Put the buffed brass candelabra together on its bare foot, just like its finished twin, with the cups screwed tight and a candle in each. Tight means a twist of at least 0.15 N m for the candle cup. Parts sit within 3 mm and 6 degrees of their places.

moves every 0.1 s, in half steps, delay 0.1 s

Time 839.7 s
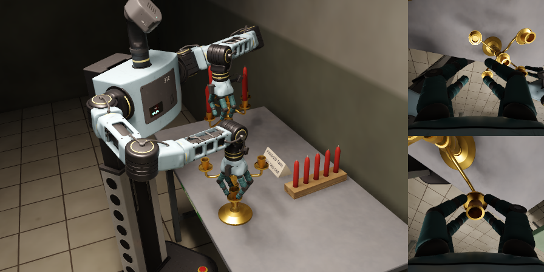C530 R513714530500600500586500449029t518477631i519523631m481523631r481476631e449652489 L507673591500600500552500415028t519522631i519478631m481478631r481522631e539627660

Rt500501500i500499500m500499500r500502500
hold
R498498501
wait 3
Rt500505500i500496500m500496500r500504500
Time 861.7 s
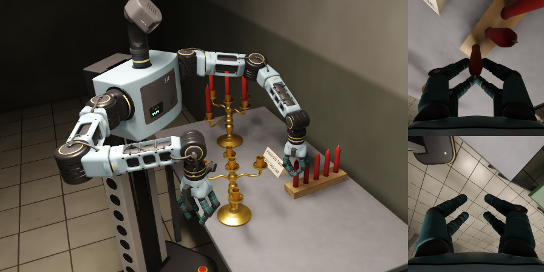C530 R485692477499600500583501444028t519478631i519522631m481522631r481478631e409643478 L574737586500600499590500457014t519515630i519484631m481494630r481505630e542652650

L498424501500492500500i500519492m500517491
L496394500500482500500r500483491
L491370500500462500500t500487495i500521491m500518490r500482490e503444521
L486356499501440502500t500486494i500523490m500521488r500480488e499438519
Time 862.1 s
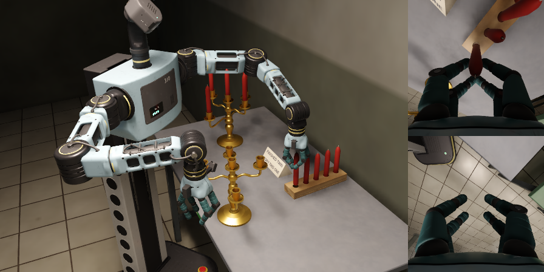C530 R485692477499600500583501444028t519478631i519522631m481522631r481478631e409643478 L574724586500600499593499464014t519515631i519484631m481495630r481505630e542646653

L474352498501424502500t500485494i500524489m500522487r500479487e498438517
L461354496501414502500e496440514
L443362492501412502500e493442513
L426372490501410502500
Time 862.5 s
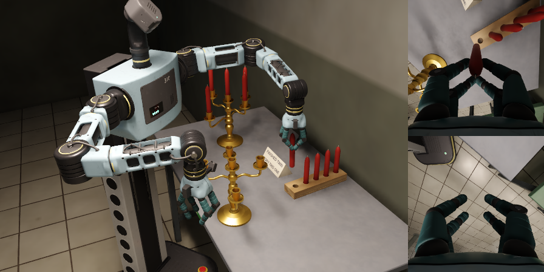C530 R485692477499600500583501444028t519478631i519522631m481522631r481478631e409643478 L569702585501600499600499504014t519515631i519485631m481495630r481505630e541636657

L404388484501410502500
L388404479501410502500
L377416472501410502500
L373424465502410504500
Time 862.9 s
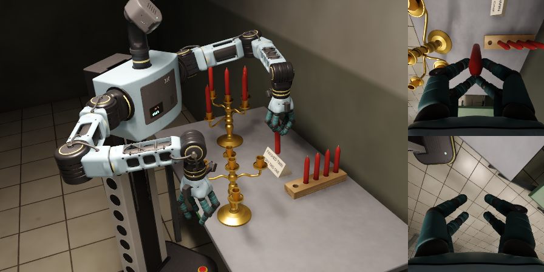C530 R485692477499600500583501444028t519478631i519522631m481522631r481478631e409643478 L554686582501600499587499549014t519515631i519485631m481495630r481505630e540630658

L375426455502410504500e494450455
L379428446502410504500e491446443
L381428438499410503500e486442430
L385432431499412503500e482444418
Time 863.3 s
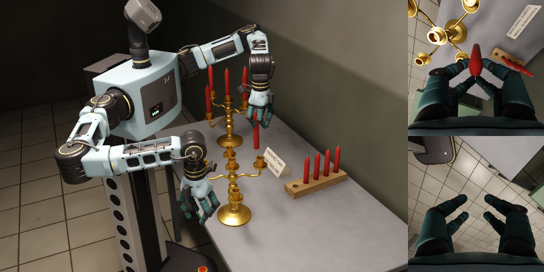C530 R485692477499600500583501444028t519478631i519522631m481522631r481478631e409643478 L536675574501600500555500583014t519515631i519485631m481495630r481505630e539622651

L390446428499416503500e479448416
L401462431499426503500
L424490448499446503500
L449510466
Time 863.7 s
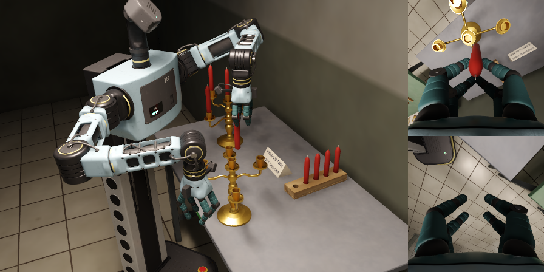C530 R485692477499600500583500444028t519478631i519522631m481522631r481478631e409643478 L520668564500600500518500598014t519515631i519485631m481495630r481505630e536614639

L472518483
hold
hold
hold
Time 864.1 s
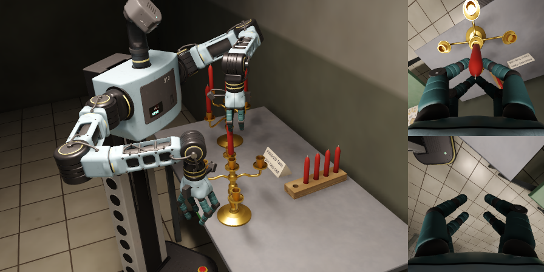C530 R485692477499600500583501444028t519478631i519522631m481522631r481478631e409643478 L517670561500600500512500599014t519515631i519485631m481495630r481505630e535615636

hold
hold
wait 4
L499498507
hold
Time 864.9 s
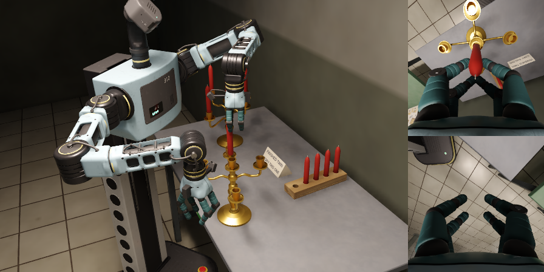C530 R485692477500600500583500444028t519478631i519522631m481522631r481478631e409643478 L517670561499600500512500599014t519515631i519485631m481495630r481505630e535615636

hold
hold
hold
L504506503
L506512503498500501500
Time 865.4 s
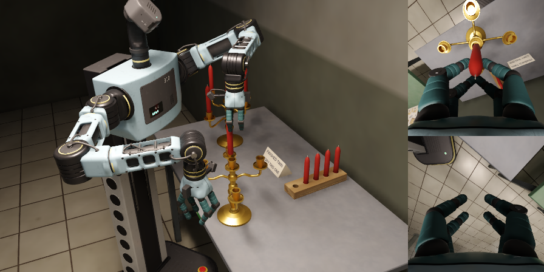C530 R485692477500600500583500444028t519478631i519522631m481522631r481478631e409643478 L517670562499600500512500599014t519515631i519485631m481495630r481505630e535615636

L506524503
L505532504
L502534504
L499532503
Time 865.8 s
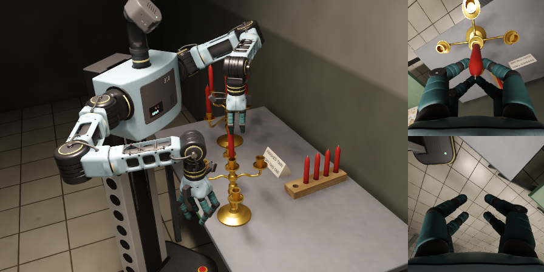C530 R485692477500600500583500444028t519478631i519522631m481522631r481478631e409643478 L518675562499600499512501599014t519515631i519485631m481495630r481505630e536617637

L499528503
L497526504
L499524503497500499500
L499522503
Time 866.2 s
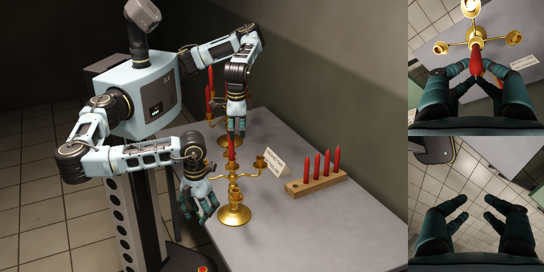C530 R485692477500600500583500444028t519478631i519522631m481522631r481478631e409643478 L518679561499600499512501599014t519515631i519485631m481495630r481505630e537619636

L500516504
hold
L499504503500500500500
hold
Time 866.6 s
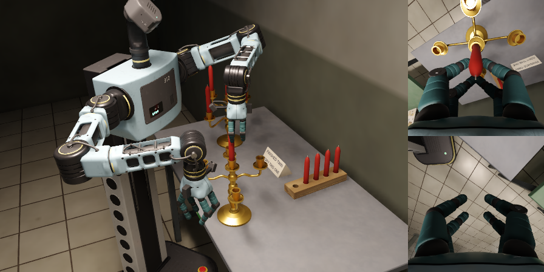C530 R485692477500600500583500444028t519478631i519522631m481522631r481478631e409643478 L518681562499600498512502599014t519515631i519485631m481495630r481505630e537620637

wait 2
Lt500489496i500519492m500517491r500484491
Lt500496499i500507498m500506498r500494498
Lt500501500i500499500m500499500r500501500
Lt500503500i500497500m500497500r500503500
Lt500505500i500495500m500495500r500505500
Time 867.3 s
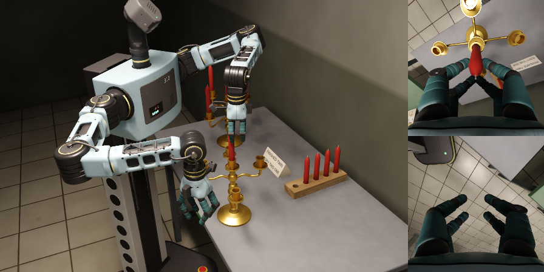C530 R485692477500600500583500444028t519478631i519522631m481522631r481478631e409643478 L518681561499600499512501599017t519516631i519483631m481493631r481507631e537620636

Lt500512500i500488500m500483500r500517500
Lt500508500i500491500
Lt500503500i500497500m500488500r500512500
Lr500506500
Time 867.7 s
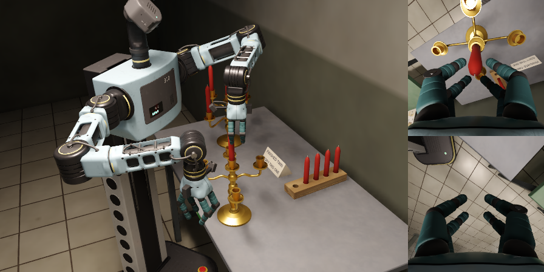C530 R485692477500600500583500444028t519478631i519522631m481522631r481478631e409643478 L518681561499600499512501599036t519526631i519473631m481479631r481521631e537620636

hold
hold
Lm500499500
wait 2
L499480503e496488500
L499458503e492480502
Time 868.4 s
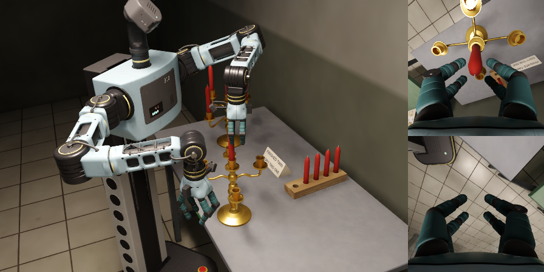C530 R485692477500600500583500444028t519478631i519522631m481522631r481478631e409643478 L518681561499600499512501599034t519525631i519475631m481475631r481525631e537620636

L499428503e488468507
L501408506
L511412512
L528432521
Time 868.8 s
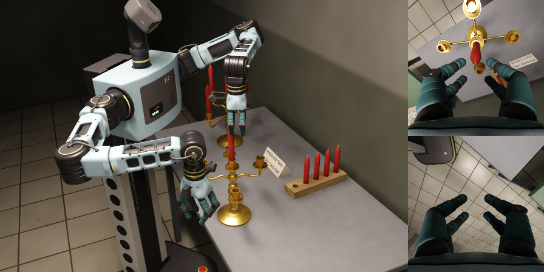C530 R485692477500600500583500444028t519478631i519522631m481522631r481478631e409643478 L519669562499600498512502599034t519525631i519475631m481475631r481525631e536615638

L555468534
L581502547
L600534557502498499500e516530558
L610554563e516536562
